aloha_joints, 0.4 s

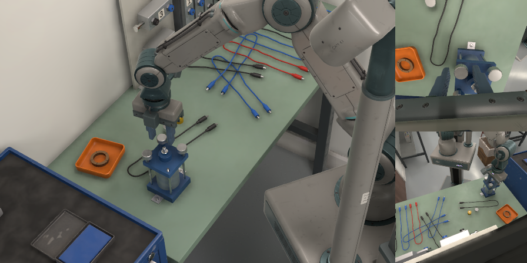R joints -34 32 22 101 -15 50 108, 382 398 145, -1 0 -100, -70 -72 1, 40. Torso joints 512. Base. Camera -678 629 1336, 65 -20 -74, -34 -94 -5
[-0.596, 0.562, 0.390, 1.762, -0.263, 0.875, 1.877, 0.36, 0.512, 0.000, 0.000, 0.000]

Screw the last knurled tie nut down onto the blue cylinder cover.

[-0.494, 0.551, 0.479, 1.699, -0.296, 0.970, 1.491, 0.36, 0.512, 0.000, 0.000, 0.000]
